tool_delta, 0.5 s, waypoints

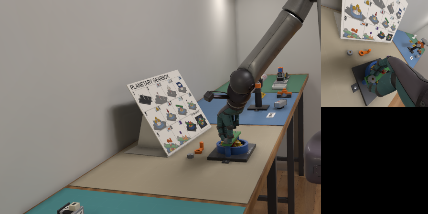R 196 392 1321, 1 100 0, -22 0 97, 25, tips 15 25 124, 24 63 124, 6 68 126, -10 40 66, -21 39 59. Camera 467, -2 20 98, 100 8 0

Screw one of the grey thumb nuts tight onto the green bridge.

R503499500498501365502t499499500i500505502m500500500r500500500l500500500
